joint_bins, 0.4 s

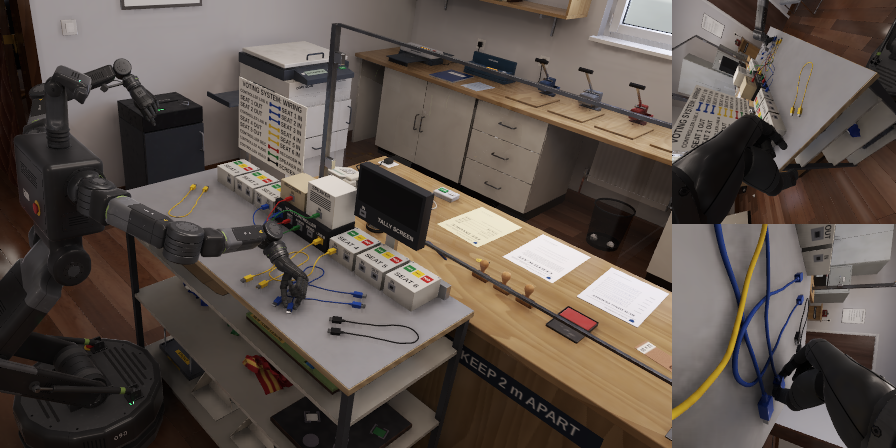R joints 82 75 -93 83 34 -90 49, 396 -680 873, -54 -47 -70, 66 -76 0, 5, tips 15 32 125, 15 60 127, 7 44 75, -10 40 66, -21 39 60. L joints 119 69 -98 77 129 -82 -87, 502 399 1074, 35 0 -94, 0 100 0, 20, tips 15 -22 124, 15 -71 126, 7 -43 74, -10 -40 66, -21 -39 59. Torso joints 249. Base. Camera -499 -1743 1941, 61 62 -49, 74 -66 9

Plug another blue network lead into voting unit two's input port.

128 128 128 128 128 128 128 0 128 133 126 128 125 126 128 128 124 128 128 125 129 128 125 128 128 128 128 128 128 128 54 128 128 128 128 128 128 128 128 128 128 128 128 128 128 128 128 128 128 128
